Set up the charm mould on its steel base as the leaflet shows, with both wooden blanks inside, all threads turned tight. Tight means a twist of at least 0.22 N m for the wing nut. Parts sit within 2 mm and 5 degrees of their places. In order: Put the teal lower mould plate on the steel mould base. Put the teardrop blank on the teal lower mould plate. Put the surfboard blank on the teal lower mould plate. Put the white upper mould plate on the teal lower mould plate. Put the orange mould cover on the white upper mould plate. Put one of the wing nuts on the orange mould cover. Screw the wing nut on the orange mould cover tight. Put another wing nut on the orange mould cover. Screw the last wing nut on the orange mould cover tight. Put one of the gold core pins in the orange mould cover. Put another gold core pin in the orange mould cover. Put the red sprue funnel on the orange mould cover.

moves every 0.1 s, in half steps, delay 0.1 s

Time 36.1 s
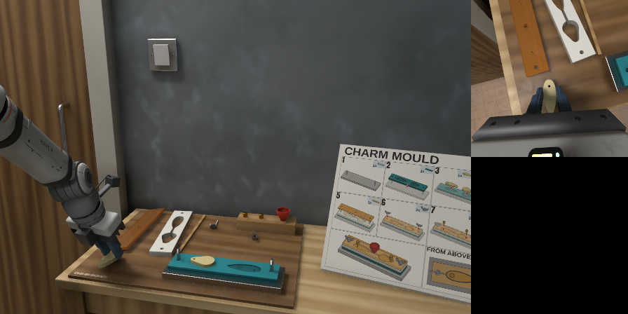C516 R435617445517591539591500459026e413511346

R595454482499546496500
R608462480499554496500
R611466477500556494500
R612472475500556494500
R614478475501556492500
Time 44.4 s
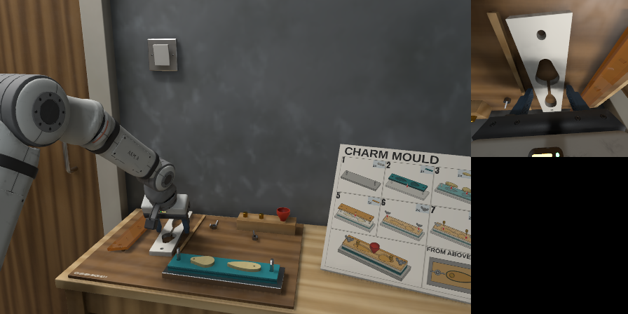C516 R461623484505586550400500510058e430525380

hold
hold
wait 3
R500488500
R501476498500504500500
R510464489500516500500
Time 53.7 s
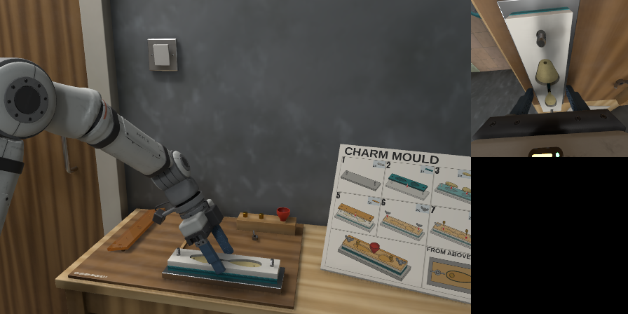C516 R499616431550586489521500598066e431519367

R500488500
R497476503500498500506
R482466517499486502500
R463462534497474503500
R442468554496458507500
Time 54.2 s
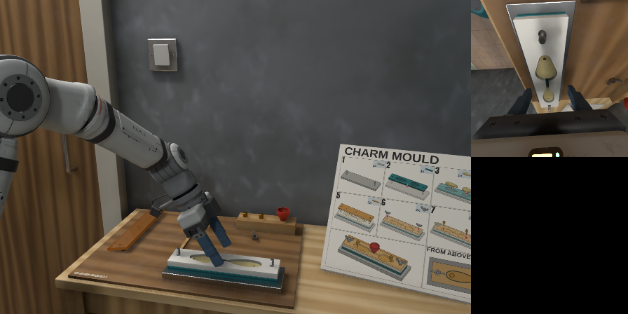C516 R495610434550587493512501599072e429517365

R426478568494446506500
R418488574494440506500
R417496575494440504500
R419500576497440503500
R417502577497440501500
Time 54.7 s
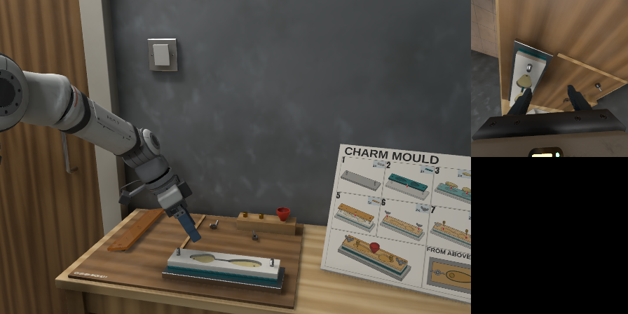C516 R476607452545589512464506593072e423516365

R415504577496438499500
R417506577496438499500
R417508575497440497500
R417510575499440496500
R415512575500440494500
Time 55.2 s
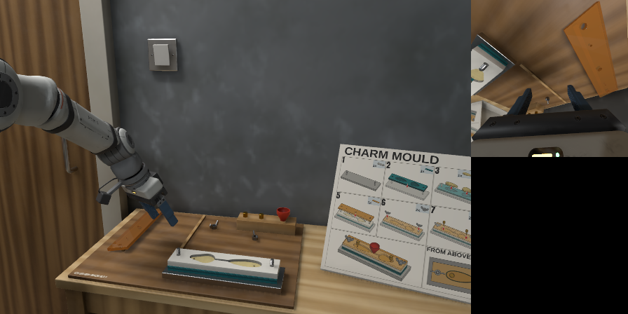C516 R455609471536588531422510562072e418518371

R418514574503442492500
R426514568503448492500
R438514557503454492500
R456514542502466494500
R470512526501478496500
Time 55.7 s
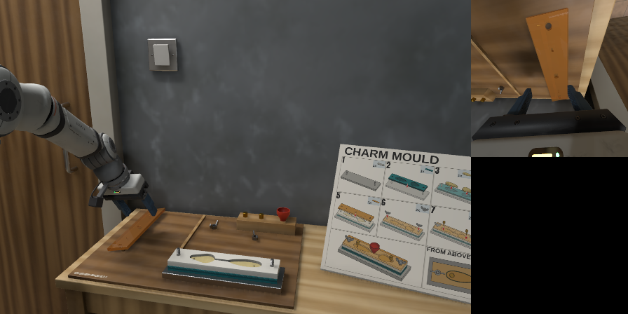C516 R438612487526586545404516525072e415521377

R485508512
hold
hold
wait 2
R503510497501500503500
R506522496503500505500
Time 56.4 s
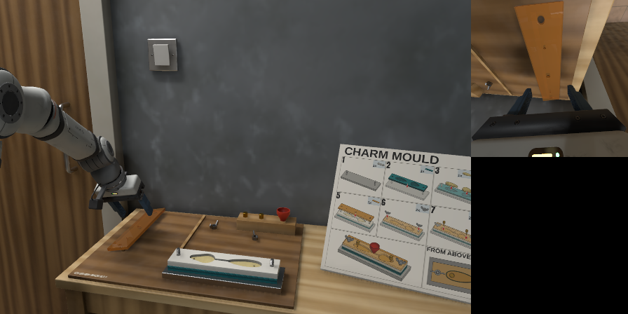C516 R436614488524585546404516521072e415522379

R508530496
R505530497501500503500
R504526499
R503520497
hold
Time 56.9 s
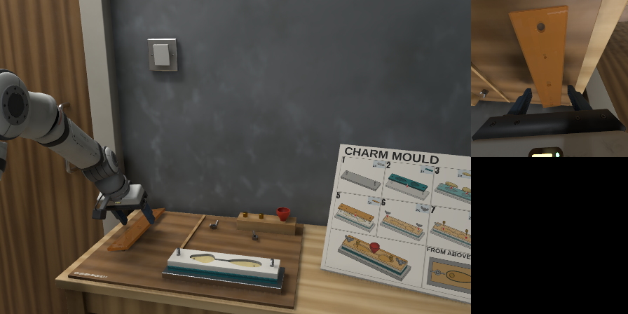C516 R437620488522585547403513521072e416523381

hold
R500500500
R500500500500500500474
hold
hold
hold
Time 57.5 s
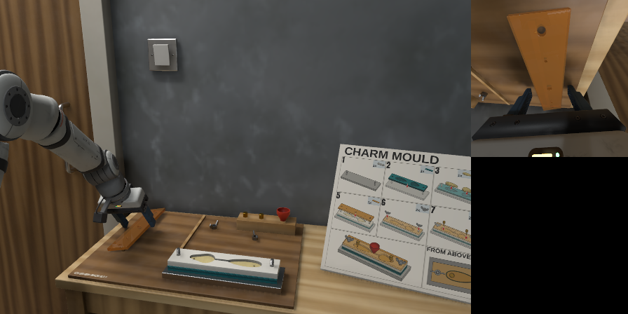C516 R437621487522585547403513521065e416523381

hold
hold
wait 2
R497488501
R500476500500502500500
R515464488502514501500
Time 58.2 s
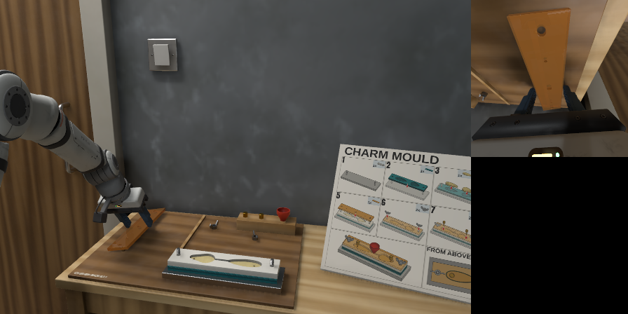C516 R437620488522586547403513521055e416523380

R536460474504528501500
R556464460506544500500
R569468452506554500500
R576474445506558500500
R578476444506558500500
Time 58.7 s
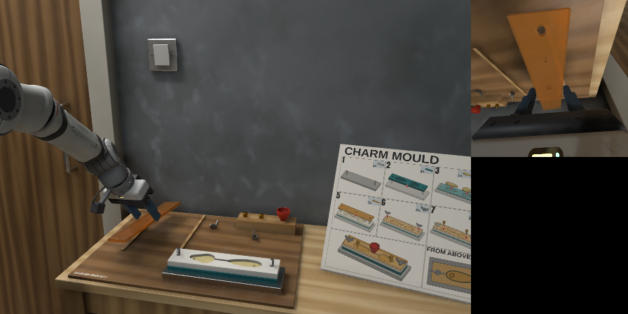C516 R449612479535584541415511551055e417519373

R577480442508560501500
R576482444508560501500
R577484442508560503500
R576486444507558504500
R576486444507558504500
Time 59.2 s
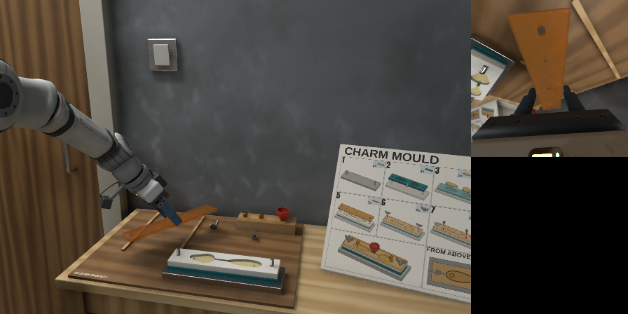C516 R468607465551583524451505587055e420518370

R575488441509558505500
R573490440509560505500
R571492442508558507500
R564494450506552506500
R555498455506546506500
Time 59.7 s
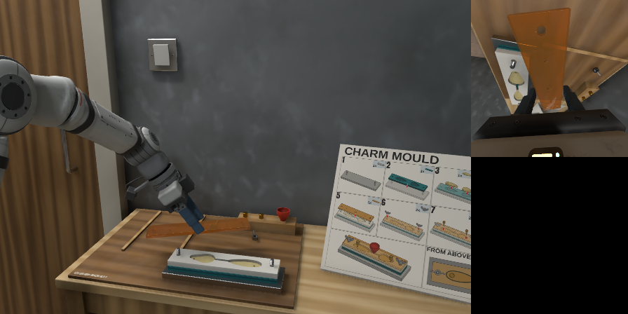C516 R486605451553585503499497600055e426518369

R541502467505534504500
R527506477503522503500
R512504489
R505500497500504500500
R500498500
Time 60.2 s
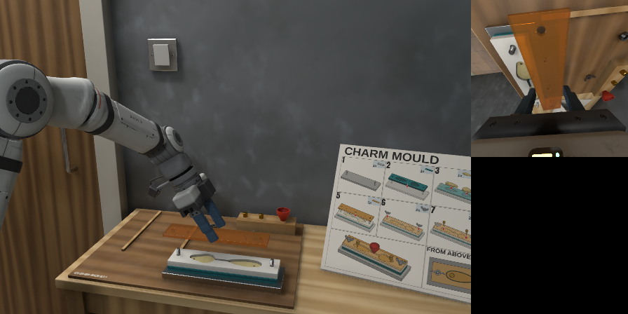C516 R494606445550586495521494598055e429519370

hold
hold
hold
hold
R506498481
R514498460
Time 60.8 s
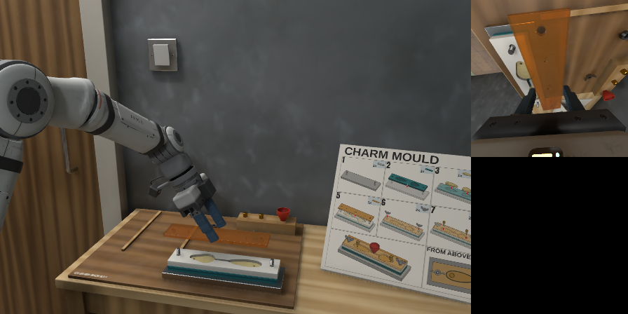C516 R495606444550586494522494597055e429519369

R522498440
R524500434
R517510449
R510518472
R503516491
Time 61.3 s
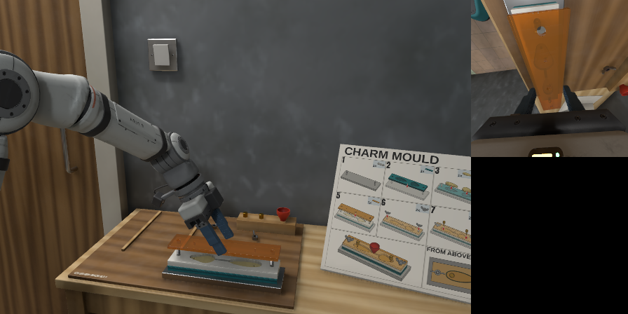C516 R499608431550586494521494597055e429516362

R501508496
R501502498
R502502501
R501502503
R499502504
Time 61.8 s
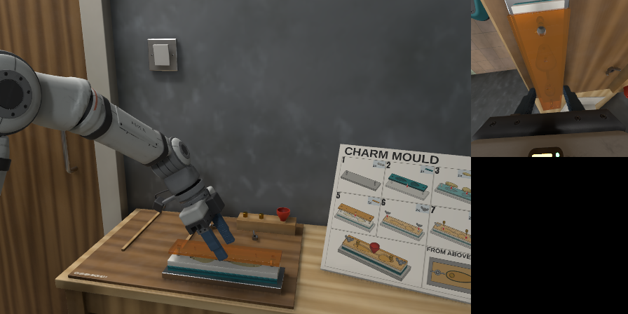C516 R500609431550586494522494597055e429516362

R497502503
R496502501
R499504497
R499504496
R501500498
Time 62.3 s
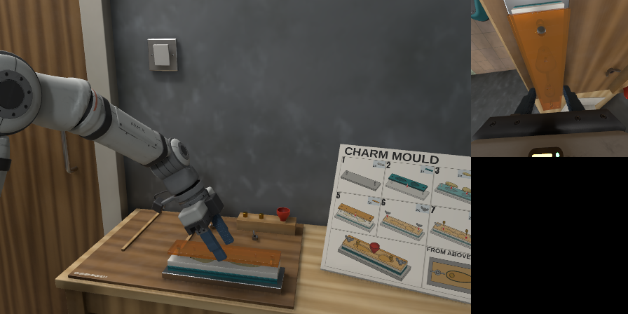C516 R499609431550586494521494597055e429516362

R502500501
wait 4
R500498500
hold
R500502500
R498506499
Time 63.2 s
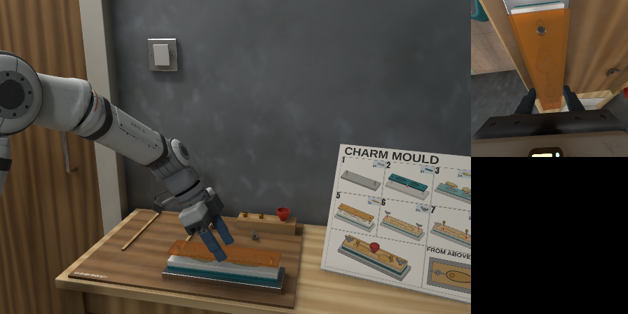C516 R499610431550586494522494597055e429517363

R498510499
R498510499
R501508498
R503504499
R502500501
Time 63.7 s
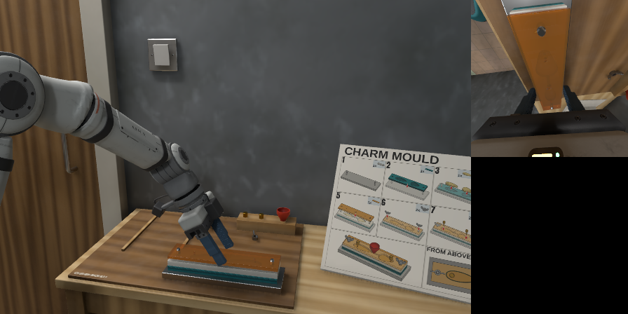C516 R499612431550586494521494597055e430517363

R499500502
R500500500
R501500498
R503500499
R502500501
hold
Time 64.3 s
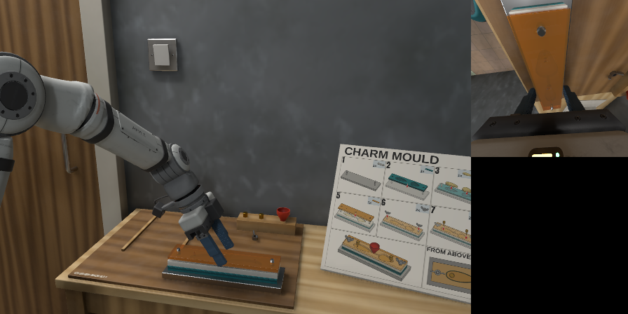C516 R499612431550586494521494597055e430517364

R500502500501500498500
R500506500
R500508500
R500506500
hold
hold
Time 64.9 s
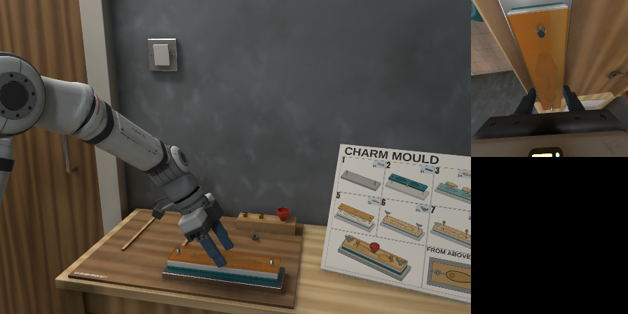C516 R499613431551586495521493597055e430517364

R500500500500500500500
hold
hold
hold
R500500500500500500511
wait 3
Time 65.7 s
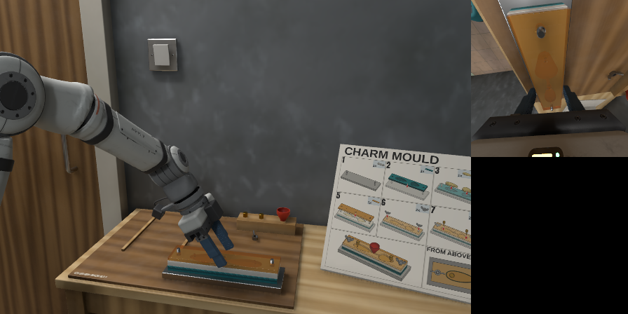C516 R499613431551586495521493597061e429517364

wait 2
R500498500
R500494500
R501484503501504503466
R504466512508512507500
R512456527518524515500
